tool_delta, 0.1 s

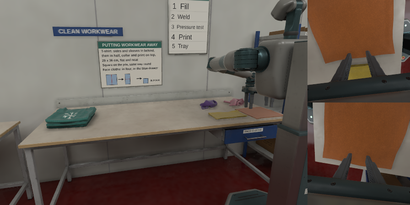R 967 425 1536, 1 100 -5, -22 5 97, 43. L 774 425 1493, 1 100 -5, 22 -5 -97, 45. Base. Camera 1285, 0 24 97, 100 2 0

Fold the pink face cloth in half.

R493497512495500500500 L507502512505501500501 B500500500
